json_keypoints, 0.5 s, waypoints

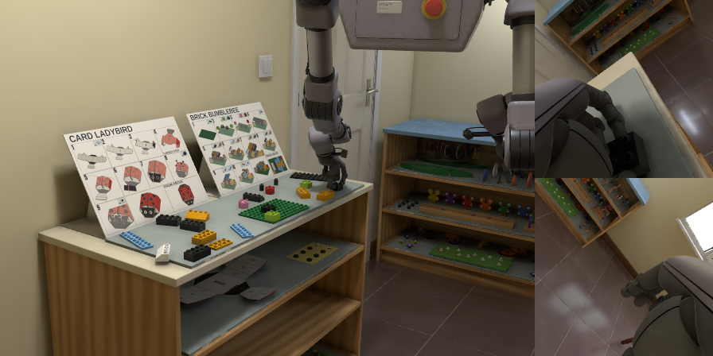R 376 -259 971, 3 -32 -95, 96 -24 11, 96, tips 15 -12 123, 26 105 124, 5 106 125, -16 106 122, -40 102 103. L 578 288 814, 0 0 -100, -99 17 0, 16, tips 15 -24 108, 23 -67 109, 5 -44 73, -11 -40 65, -27 -38 59. Base. Camera -1349 -169 1361, 91 33 -25, 35 -94 1
{"right": {"points": [373.3, -221.1, 1084.5, 320.5, -245.0, 964.5, 432.4, -273.0, 976.9], "thumb": [15.0, -12.1, 123.1], "index": [25.9, 105.4, 124.4], "middle": [5.0, 106.3, 125.3], "ring": [-16.1, 106.2, 121.7], "little": [-39.7, 102.0, 103.2]}, "left": {"points": [577.4, 288.0, 934.0, 560.3, 291.1, 813.9, 595.3, 285.0, 814.0], "thumb": [15.4, -24.5, 107.9], "index": [22.7, -66.5, 108.6], "middle": [5.0, -43.6, 73.4], "ring": [-11.3, -39.9, 65.4], "little": [-27.1, -37.9, 58.9]}, "base": [0.0, 0.0, 0.000]}

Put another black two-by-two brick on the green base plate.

{"right": {"points": [373.3, -221.3, 1084.7, 320.6, -245.1, 964.7, 432.4, -273.1, 977.1], "thumb": [15.0, -12.0, 123.1]}, "left": {"points": [548.6, 299.1, 962.9, 539.1, 302.1, 842.9, 558.1, 295.9, 843.0], "thumb": [17.8, -46.3, 99.7], "index": [20.7, -46.4, 98.5], "middle": [5.0, -43.6, 68.2], "ring": [-11.4, -39.9, 59.9], "little": [-27.1, -37.9, 54.8]}, "base": [-0.2, 0.1, 0.000]}
